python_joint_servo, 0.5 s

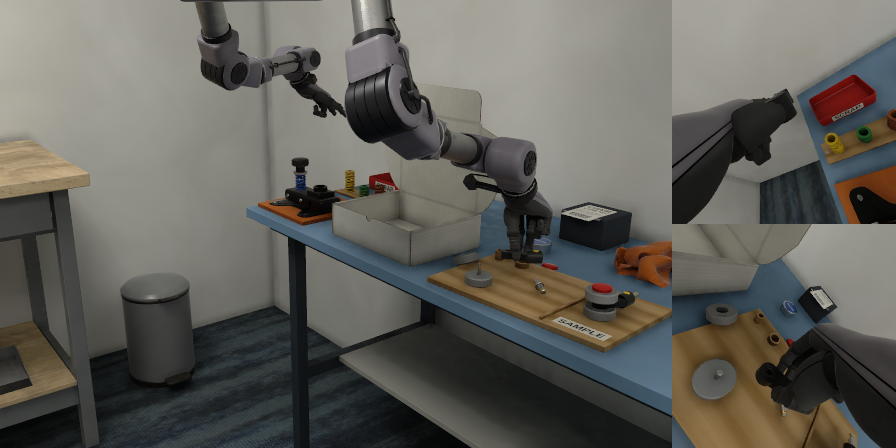R joints -27 24 100 24 -38 -9, 310 -392 885, -4 -6 -100, 98 18 -5, 15, tips 15 33 124, 22 64 125, 5 62 125, -12 41 57, -27 38 53. L joints 21 19 73 22 -58 -7, 593 425 1006, 0 0 -100, -100 0 0, 0, tips 55 -91 68, 30 -143 97, 5 -40 64, -20 -145 97, -44 -122 85. Torso joints 677. Base. Camera -855 -1005 1342, 69 66 -30, 69 -73 -1
right.servo_j([-0.465, 0.417, 1.751, 0.424, -0.671, -0.149])
right.gripper.move(0.015)
right.move_thumb(0.015, 0.033, 0.124)
right.move_index(0.022, 0.064, 0.125)
right.move_middle(0.005, 0.062, 0.125)
right.move_ring(-0.012, 0.041, 0.057)
right.move_little(-0.027, 0.038, 0.053)
left.servo_j([0.372, 0.339, 1.269, 0.387, -1.015, -0.117])
left.gripper.move(0.000)
left.move_thumb(0.055, -0.091, 0.068)
left.move_index(0.030, -0.143, 0.097)
left.move_middle(0.005, -0.040, 0.064)
left.move_ring(-0.020, -0.145, 0.097)
left.move_little(-0.044, -0.122, 0.085)
torso.move(0.677)
base.move(0.000, 0.000, 0.000)

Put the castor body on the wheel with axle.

right.servo_j([-0.572, 0.195, 1.804, -0.090, -0.618, 0.396])
right.gripper.move(0.000)
right.move_thumb(0.019, 0.058, 0.114)
right.move_index(0.021, 0.050, 0.121)
right.move_middle(0.005, 0.049, 0.119)
right.move_ring(-0.011, 0.041, 0.057)
right.move_little(-0.027, 0.039, 0.051)
left.servo_j([0.372, 0.338, 1.269, 0.386, -1.014, -0.116])
left.move_index(0.030, -0.143, 0.096)
left.move_middle(0.005, -0.041, 0.064)
